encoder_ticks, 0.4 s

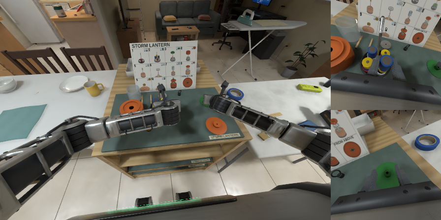R joints 31 50 -54 96 0 -54 -104, 560 -324 861, 79 -22 -57, -26 -97 1, 49. L joints 52 7 -84 94 -2 -87 -95, 502 -47 913, 82 0 -57, 1 -100 1, 32. Torso joints 459. Base. Head -6 51. Camera 116 -8 1326, 63 -7 -78, -11 -99 0
2395,2615,1429,3145,2046,1430,866,49,2638,2126,1093,3117,2021,1062,965,32,459,0,0,2048,1978,2628

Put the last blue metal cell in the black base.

2395,2616,1430,3145,2046,1430,866,49,2634,2126,1088,3104,2014,1071,968,1,459,0,0,2048,1979,2628
